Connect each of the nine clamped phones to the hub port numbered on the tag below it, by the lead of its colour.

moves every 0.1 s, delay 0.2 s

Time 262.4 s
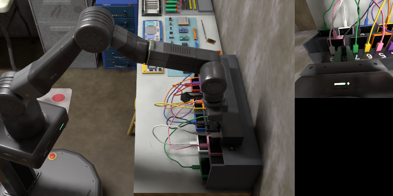C550 R558741426513599500500500600015e466654446

hold
hold
R510500500
R505500500
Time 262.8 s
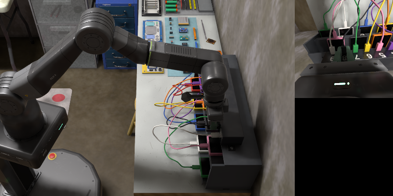C550 R558740426512599500500500600015e466655446

R501500500
R500500500
R500500500
hold
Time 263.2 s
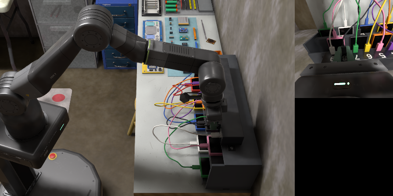C550 R558741426516599500500500600015e464651446

hold
R500499500500500499510
R500499500500500499507
hold
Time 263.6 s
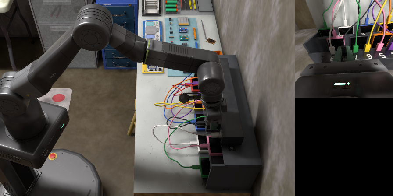C550 R558741426517599500500500600015e463651446

hold
hold
hold
hold
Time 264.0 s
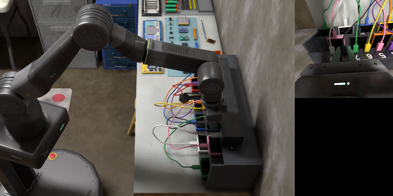C550 R558741426517598500500500600022e463651446

hold
R496490499
R492480497500500499500
R483471489500500497500
R474469480500500495500
R466479471500500495500
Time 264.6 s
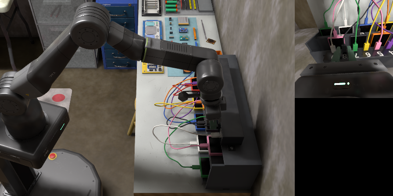C550 R556735425519598500500500600022e458646445

R463496466500500495500
R468516465500500494500
R474530469500500494500
R483541477500500495500
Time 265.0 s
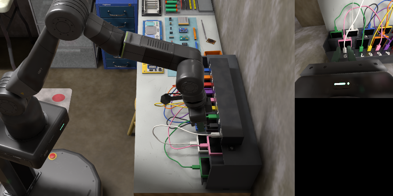C550 R540731410528596500500500600022e445636440

R492548485500500495500
R502552493500500494500
R510550499500500494500
R514544503500500495500
